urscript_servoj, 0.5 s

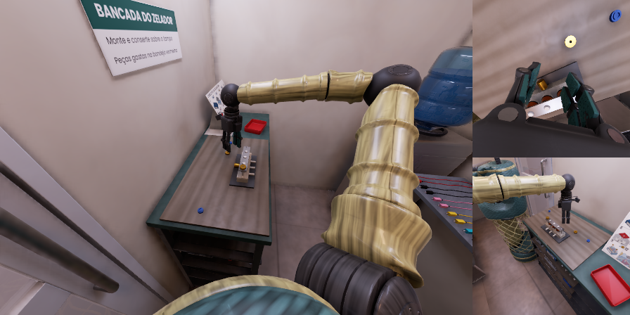R joints 141 61 41 112 -70 -79 34, 659 -388 126, 1 1 -100, 9 -100 -1, 50. Torso joints 563. Head -34 38. Camera 122 -49 544, 65 -44 -61, -56 -83 0
servoj([2.4528, 1.0583, 0.7228, 1.9502, -1.2224, -1.3871, 0.5994])
rq_move(141)
set_torso([0.563])
set_head([-0.5951, 0.6619])

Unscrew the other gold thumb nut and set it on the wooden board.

servoj([2.6169, 1.0863, 0.6085, 2.0870, -1.1936, -1.3834, 1.6357])
set_head([-0.5937, 0.6622])
